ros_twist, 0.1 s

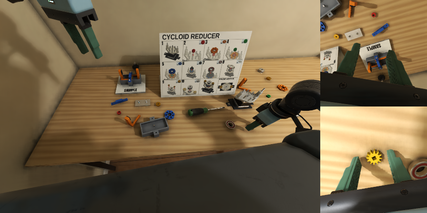R 329 -458 23, 0 0 -100, -25 97 0, 46. L 530 137 306, -1 1 -100, 59 81 0, 46. Base. Camera 196 -11 466, 56 -9 -82, -16 -99 0

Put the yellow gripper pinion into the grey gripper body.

right_twist: {linear: {x: 0.000, y: 0.005, z: -0.026}, angular: {x: 0.00, y: 0.00, z: 0.00}}
right_gripper: {position: 0.046}
left_twist: {linear: {x: 0.000, y: 0.000, z: 0.000}, angular: {x: 0.00, y: 0.00, z: 0.00}}
left_gripper: {position: 0.046}
cmd_vel: {linear: {x: 0.000, y: 0.000}, angular: {z: 0.00}}
